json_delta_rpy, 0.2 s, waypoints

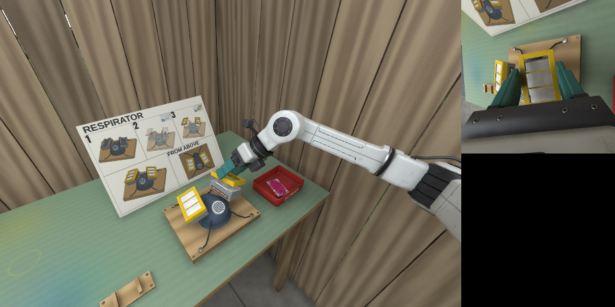R 808 -211 135, 55 36 -75, -2 -90 -44, 58. Base. Camera 500 129 527, 54 -61 -57, -75 -66 0

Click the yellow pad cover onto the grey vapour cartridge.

{"arm": {"position": {"x": -0.4, "y": 2.0, "z": -4.3}, "rotation": {"roll": 0.4, "pitch": 0.3, "yaw": 0.0}, "grip": 0.52}, "base": {"forward": 0.2, "left": 0.0, "turn_left": 0.0}}
